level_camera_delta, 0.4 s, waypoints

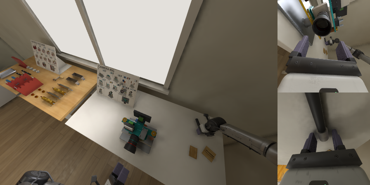R 491 759 186, 0 100 -4, 100 0 -3, 47. L -88 640 -28, 48 4 87, 45 -87 -21, 82. Base. Camera 779, 0 80 60, 100 0 0

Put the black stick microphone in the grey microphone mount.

R500504500500499500460 L500500500 B500500500
